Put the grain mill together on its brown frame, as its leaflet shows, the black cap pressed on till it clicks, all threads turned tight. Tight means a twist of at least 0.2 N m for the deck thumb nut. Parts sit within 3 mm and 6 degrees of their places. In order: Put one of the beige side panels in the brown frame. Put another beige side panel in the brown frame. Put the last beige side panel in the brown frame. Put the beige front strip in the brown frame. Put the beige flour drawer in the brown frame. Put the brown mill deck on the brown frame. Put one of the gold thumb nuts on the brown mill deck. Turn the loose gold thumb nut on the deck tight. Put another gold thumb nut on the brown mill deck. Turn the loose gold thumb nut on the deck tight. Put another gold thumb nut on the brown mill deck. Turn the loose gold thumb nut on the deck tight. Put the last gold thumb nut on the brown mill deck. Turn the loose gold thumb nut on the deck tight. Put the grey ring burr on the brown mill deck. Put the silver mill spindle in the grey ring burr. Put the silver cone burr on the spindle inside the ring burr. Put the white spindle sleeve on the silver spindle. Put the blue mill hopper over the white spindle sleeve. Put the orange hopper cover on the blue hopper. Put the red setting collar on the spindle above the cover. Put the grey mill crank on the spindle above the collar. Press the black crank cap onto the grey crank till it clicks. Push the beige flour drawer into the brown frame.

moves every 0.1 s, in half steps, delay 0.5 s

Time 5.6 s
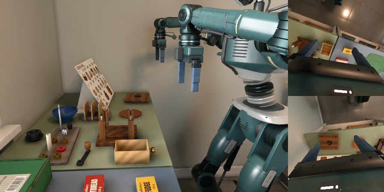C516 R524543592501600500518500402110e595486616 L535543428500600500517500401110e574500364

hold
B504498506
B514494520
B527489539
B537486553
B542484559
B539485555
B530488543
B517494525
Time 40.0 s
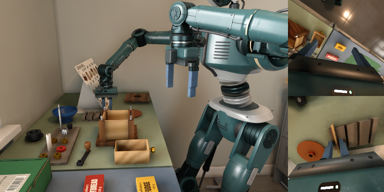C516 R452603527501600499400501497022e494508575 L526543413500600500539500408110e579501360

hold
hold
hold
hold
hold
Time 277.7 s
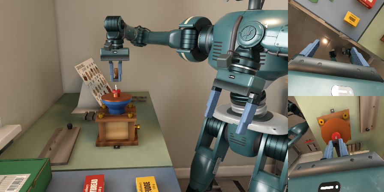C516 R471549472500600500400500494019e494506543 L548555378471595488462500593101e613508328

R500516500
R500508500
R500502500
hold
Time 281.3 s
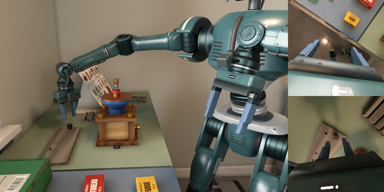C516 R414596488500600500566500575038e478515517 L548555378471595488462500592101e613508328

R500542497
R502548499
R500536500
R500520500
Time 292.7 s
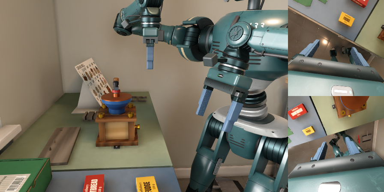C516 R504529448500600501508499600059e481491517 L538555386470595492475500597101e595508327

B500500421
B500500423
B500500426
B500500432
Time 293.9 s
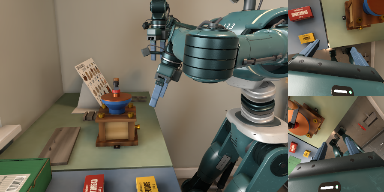C516 R517529502501600501562499578059e538491572 L509555431471595510534500594101e523508351

R493524488505482506481 B500500499
R485554473508462514500
R477582459513452520500
R473598450512452526500
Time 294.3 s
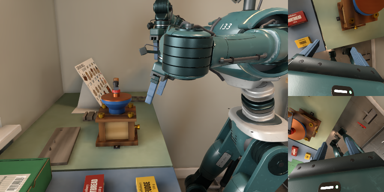C516 R519529506501600501566499575059e543491574 L508555435471595512538500592101e519508353

R474606445510458527500
R474606445509464528500e446544448
R473606443505470531500e450546442
R473606443504472532500
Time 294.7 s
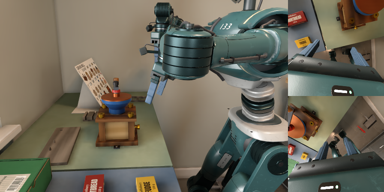C516 R517536502494600504552499585041e537494570 L508555435471595512538500592101e519508353

R470606443503472530500
R463602443501474529500
R456594448500478527500e478558449
R452580456498480524500e486544458
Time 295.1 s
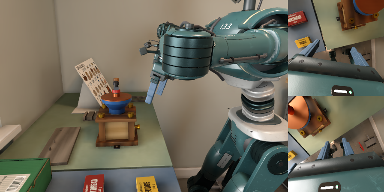C516 R511562489470595508523500597040e525503560 L508555435471595512538500592101e519508353

R459558468499486518500
R471538481498492511500
R484518492499496506500
hold
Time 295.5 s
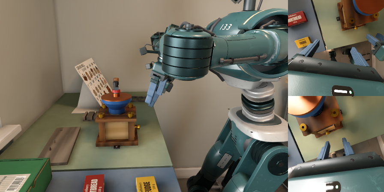C516 R505581479452588503506500600040e518517548 L508555435471595512538500592101e519508353

hold
R500500500
R497502500
R493512500
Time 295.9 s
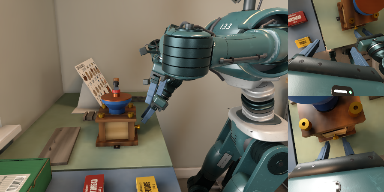C516 R498592473442582497497501600040e517522544 L508555435471595512538500592101e519508353

R488524501
R486528501
R484528499
R487526500
R490524500
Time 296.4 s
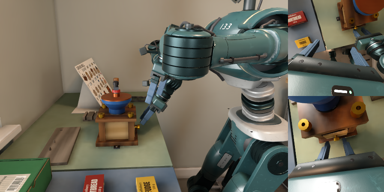C516 R496593473442581497496501600040e517522544 L508555435471595512538500592101e519508353

R493514500
hold
hold
hold
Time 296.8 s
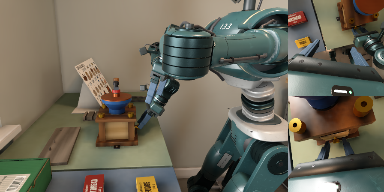C516 R494599473442582497497501600040e518525543 L508555435471595512538500592101e519508353

hold
hold
R499498498
hold
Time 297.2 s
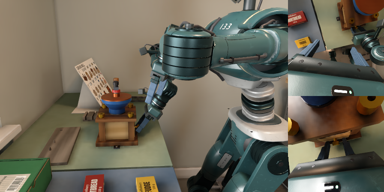C516 R493601473442581497496501600040e518526543 L508555435471595512538500592101e519508353

hold
hold
R500500500500500500460
hold
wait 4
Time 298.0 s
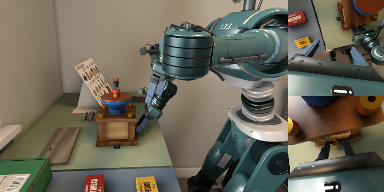C516 R492601473442581497496501600037e518526543 L508555435471595512538500592101e519508353

R502500499500498500500
R504500502500496500500
R504500502500494500500
hold
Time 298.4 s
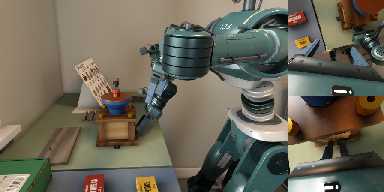C516 R492601473442581497497501600020e518526543 L508555435471595512538500592101e519508353

hold
hold
R498500501
hold
R497500502
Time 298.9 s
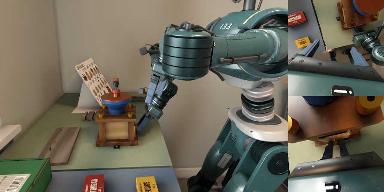C516 R493601473442581496494501600020e518526544 L508555435471595512538500592101e519508353

R494500502
R491500502500502500500
R490500500
R492500499
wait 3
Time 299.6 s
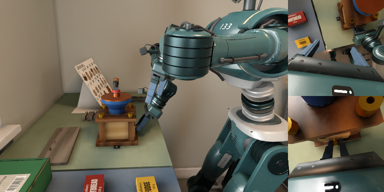C516 R492601473442582496494501600020e518526544 L508555435471595512538500592101e519508353

R500500500500500500524
hold
hold
hold
hold
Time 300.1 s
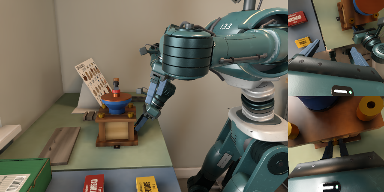C516 R491601473442581496495501600020e518526544 L508555435471595512538500592101e519508353

hold
R511484502e497486502
R530458503e498476507
R540436513500500497500e503466520
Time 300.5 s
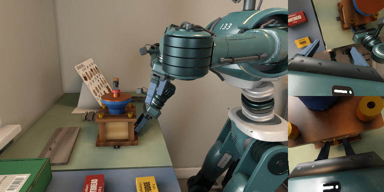C516 R491601473442581496495501600044e518526544 L508555435471595512538500592101e519508353

R536422528501500494500e510450540
R537424550502500489500e524442562
R547434574501500482500e546442583
R555448584502500479500e562446594
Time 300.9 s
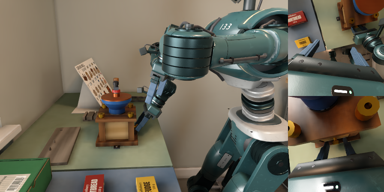C516 R494597474442581496494501600044e518523545 L508555435471595512538500592101e519508353

R553462582500498480500e573458588
R541484562501498484500
R523514535501500492500
R508524514
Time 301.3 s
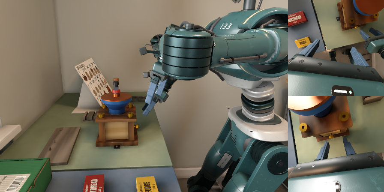C516 R503581484449586496494501600044e523512557 L508555435471595512538500592101e519508353

hold
R500504500
hold
R500500500
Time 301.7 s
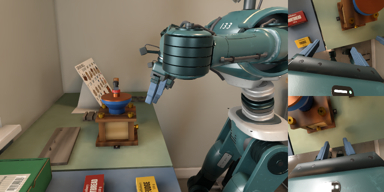C516 R511577497458591496493501600044e536507571 L508555435471595512538500592101e519508353

hold
hold
hold
hold
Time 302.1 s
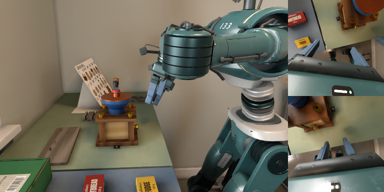C516 R512579497458591496494501600044e536508571 L508555435471595512538500592101e519508353

hold
hold
hold
hold
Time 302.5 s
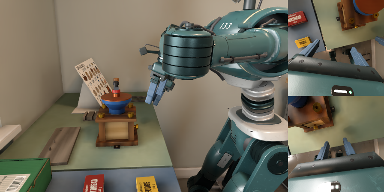C516 R512579497458591496494501600044e536508571 L508555435471595512538500592101e519508353

hold
hold
hold
hold
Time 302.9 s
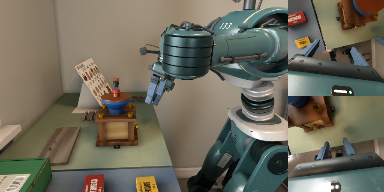C516 R512579497458591496494501600044e536508571 L508555435471595512538500592101e519508353

done
